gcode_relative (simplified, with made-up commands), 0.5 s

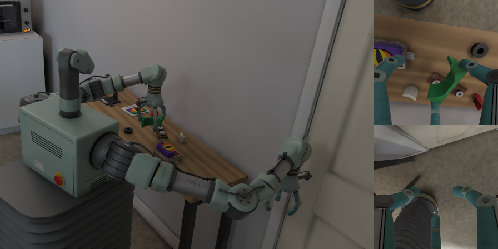R 475 -574 93, 0 4 -100, -87 -50 -2, 70, tips 0 -43 147, 38 22 147, -37 22 147. L 601 139 106, 0 0 -100, -38 92 0, 110, tips 0 56 145, 60 -35 146, -55 -33 146. Base. Camera -704 -921 971, 74 49 -46, 60 -80 11

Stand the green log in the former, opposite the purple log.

T1 G91 G1 X0.0 Y0.0 Z0.0 A0.0 B0.0 C0.0 S70.4
T2 G91 G1 X-11.0 Y-41.1 Z-0.1 A-0.2 B0.1 C-21.2 S95.1
